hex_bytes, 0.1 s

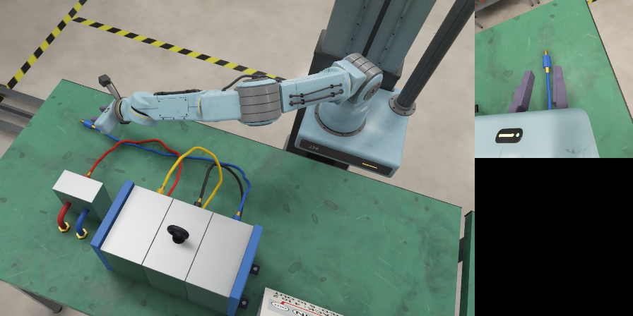R -333 988 751, -75 55 36, 44 1 90, 32. Base. Camera 1069, 5 85 52, 100 -6 0

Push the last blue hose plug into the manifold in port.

7FE7FF8087EA8088018D7800800800
